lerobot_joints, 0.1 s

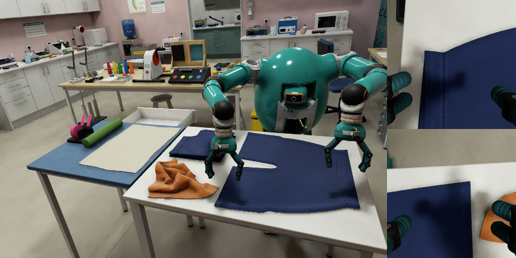R joints 97 59 -71 51 -93 80 -60, 680 -380 924, 19 -4 -98, -28 -96 -1, 80, tips 0 -49 146, 12 48 147, -12 48 147. L joints 110 26 -73 46 -94 82 -59, 673 27 947, 20 -6 -98, -22 -97 1, 80, tips 0 49 146, 12 -48 147, -12 -48 147. Torso joints 435. Base. Camera 1475 -354 1476, -90 -13 -41, -10 99 -10
{"right_j1.pos": 97.4, "right_j2.pos": 59.2, "right_j3.pos": -70.6, "right_j4.pos": 51.0, "right_j5.pos": -92.8, "right_j6.pos": 80.2, "right_j7.pos": -60.0, "right_grip.pos": 64, "right_thumb_x.pos": 0.0, "right_thumb_y.pos": -49.4, "right_thumb_z.pos": 146.0, "right_index_x.pos": 11.5, "right_index_y.pos": 48.1, "right_index_z.pos": 146.8, "right_middle_x.pos": -11.5, "right_middle_y.pos": 48.0, "right_middle_z.pos": 146.8, "left_j1.pos": 110.3, "left_j2.pos": 26.5, "left_j3.pos": -73.1, "left_j4.pos": 46.1, "left_j5.pos": -94.0, "left_j6.pos": 82.0, "left_j7.pos": -59.4, "left_grip.pos": 63, "left_thumb_x.pos": 0.0, "left_thumb_y.pos": 48.9, "left_thumb_z.pos": 145.8, "left_index_x.pos": 11.5, "left_index_y.pos": -47.8, "left_index_z.pos": 146.6, "left_middle_x.pos": -11.5, "left_middle_y.pos": -47.8, "left_middle_z.pos": 146.6, "t1.pos": 434.9, "forward.pos": 0.0, "left.pos": 0.0, "turn_left.pos": 0.0}

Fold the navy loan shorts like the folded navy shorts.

{"right_j1.pos": 96.9, "right_j2.pos": 57.4, "right_j3.pos": -70.8, "right_j4.pos": 48.1, "right_j5.pos": -93.1, "right_j6.pos": 79.1, "right_j7.pos": -61.2, "right_grip.pos": 61, "right_thumb_x.pos": 0.0, "right_thumb_y.pos": -45.4, "right_thumb_z.pos": 146.0, "right_index_x.pos": 11.5, "right_index_y.pos": 43.1, "right_index_z.pos": 146.8, "right_middle_x.pos": -11.5, "right_middle_y.pos": 43.0, "right_middle_z.pos": 146.8, "left_j1.pos": 109.2, "left_j2.pos": 24.7, "left_j3.pos": -73.5, "left_j4.pos": 42.2, "left_j5.pos": -94.5, "left_j6.pos": 80.0, "left_j7.pos": -62.9, "left_grip.pos": 60, "left_thumb_x.pos": 0.0, "left_thumb_y.pos": 44.9, "left_thumb_z.pos": 145.8, "left_index_x.pos": 11.5, "left_index_y.pos": -42.8, "left_index_z.pos": 146.6, "left_middle_x.pos": -11.5, "left_middle_y.pos": -42.8, "left_middle_z.pos": 146.6, "t1.pos": 434.9, "forward.pos": -0.2, "left.pos": 0.0, "turn_left.pos": 0.0}
